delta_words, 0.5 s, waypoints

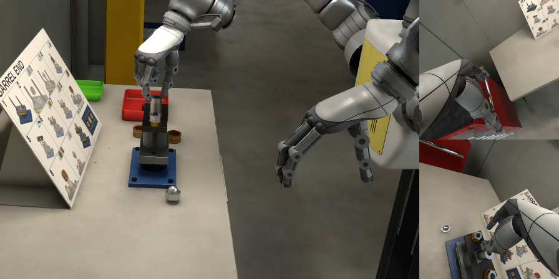R -75 535 1293, 0 100 0, -70 0 -72, 17, tips 15 27 135, 16 75 135, 7 47 80, -10 43 71. L 203 431 796, 0 100 0, 99 0 13, 104, tips 9 10 133, 25 -112 135, 7 -113 135, -11 -113 131. Base. Camera 750, 4 44 90, 100 -8 0

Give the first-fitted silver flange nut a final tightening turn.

R right 1 down 12 near 12 ccw 9 close 1t499500500i501500500m500500500r500500500 L away 1 B500500500
